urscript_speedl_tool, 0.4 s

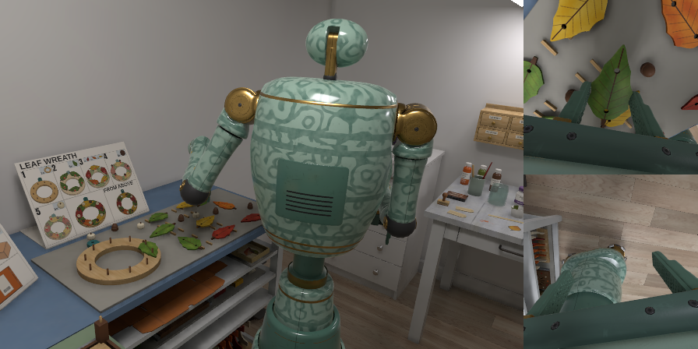R 467 742 1420, 0 100 0, 97 0 -25, 110. L -207 644 1497, 0 100 0, 100 0 -1, 54. Base. Camera 1530, 2 33 94, 100 -6 0

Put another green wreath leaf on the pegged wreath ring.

speedl(in_tool([0.000, 0.000, 0.000, 0.00, 0.00, 0.00]), a=5) # right
rq_move(0) # right
speedl(in_tool([-0.181, -0.143, 0.001, -0.01, 0.00, 0.84]), a=5) # left
rq_move(153) # left
set_base([0.000, 0.000, 0.000])
